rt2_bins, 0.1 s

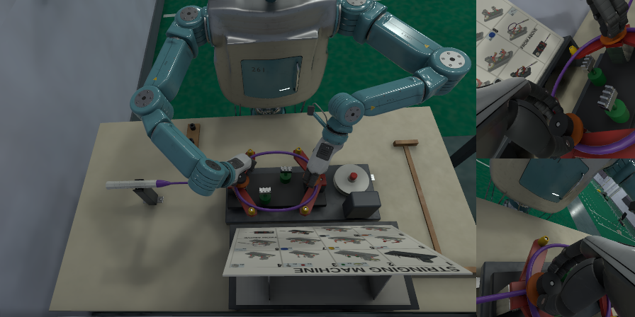R 507 -111 181, 0 1 -100, -72 70 1, 35, tips 15 21 124, 24 72 125, 7 72 125. L 506 105 180, -1 0 -100, -88 47 1, 36, tips 15 -21 124, 24 -72 125, 6 -72 126. Base. Camera 868 -49 972, -47 -8 -88, 0 100 -9

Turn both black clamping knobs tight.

0 128 129 128 128 128 154 173 128 131 128 128 125 128 128 125 128 128 127 128 127 127 153 172 128 125 128 128 131 128 128 132 128 128 128 128
